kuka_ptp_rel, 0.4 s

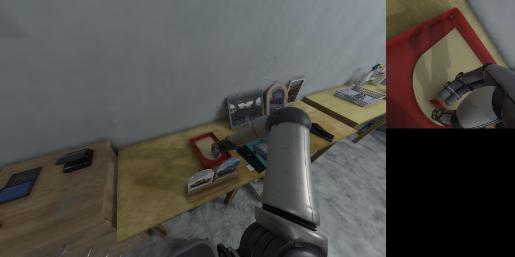R joints 121 41 1 95 5 3 -50, 498 -328 28, -11 -1 -99, 99 7 -12, 13, tips 13 27 105, 20 52 106, 5 53 105, -8 34 55. Torso joints 745. Base. Head -22 44. Camera 127 -33 682, 67 -27 -69, -37 -93 0

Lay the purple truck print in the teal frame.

PTP_REL {A1 6.65, A2 -7.84, A3 -6.69, A4 1.49, A5 3.45, A6 -7.15, A7 3.71}
GRIP(17.3)
SET_thumb({thumb_x 0.0, thumb_y -1.6, thumb_z 0.0})
SET_index({index_x 0.0, index_y 1.7, index_z 0.0})
SET_middle({middle_x 0.0, middle_y 1.6, middle_z 0.1})
